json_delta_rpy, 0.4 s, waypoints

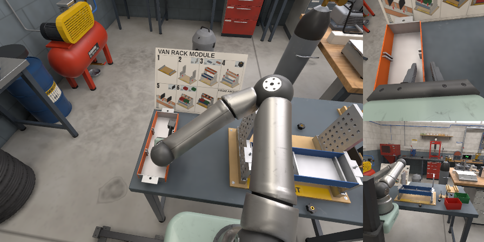R 417 257 19, 69 0 -72, 0 -100 0, 36. Base. Camera 8 161 681, 62 9 -78, 14 -99 0

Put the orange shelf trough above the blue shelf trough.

{"arm": {"position": {"x": -1.0, "y": -0.1, "z": 0.0}, "grip": 0.00}, "base": {"forward": 0.0, "left": -0.1, "turn_left": 0.0}}
